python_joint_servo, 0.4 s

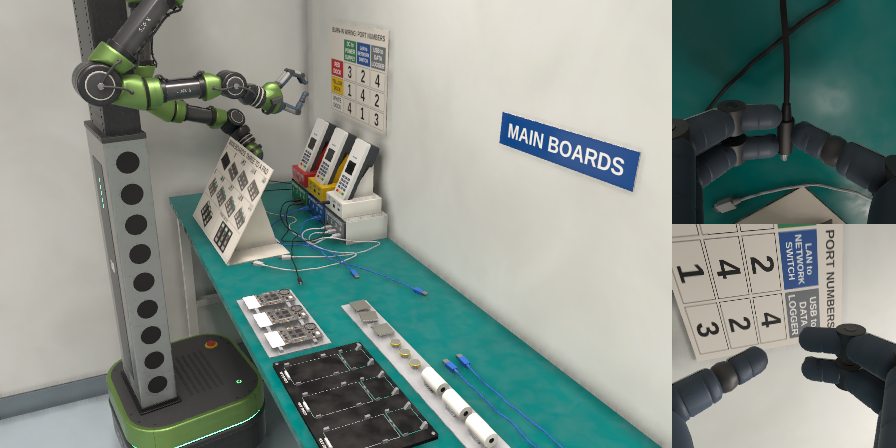R joints 1 -51 142 -2 -30 2, 388 -231 1263, 98 -4 20, -20 1 98, 21, tips 0 -20 129, 12 18 131, -12 19 131. L joints 4 -15 88 40 -55 106, 381 184 854, 0 1 -100, 62 -78 0, 6, tips 0 13 129, 12 -10 131, -12 -10 131. Torso joints 843. Base. Camera -471 -1793 1557, 48 79 -38, 85 -52 0
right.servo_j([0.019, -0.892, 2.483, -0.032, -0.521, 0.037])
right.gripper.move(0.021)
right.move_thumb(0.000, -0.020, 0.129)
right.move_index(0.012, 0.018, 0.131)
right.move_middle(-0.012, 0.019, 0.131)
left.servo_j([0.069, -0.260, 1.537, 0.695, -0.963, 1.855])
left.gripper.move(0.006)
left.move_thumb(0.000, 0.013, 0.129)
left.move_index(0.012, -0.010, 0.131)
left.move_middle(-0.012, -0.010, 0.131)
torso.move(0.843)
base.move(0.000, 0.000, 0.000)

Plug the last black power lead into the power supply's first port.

left.servo_j([0.085, -0.204, 1.559, 0.714, -1.380, 1.465])
left.gripper.move(0.000)
left.move_thumb(0.000, 0.009, 0.127)
left.move_index(0.012, -0.007, 0.129)
left.move_middle(-0.012, -0.007, 0.129)
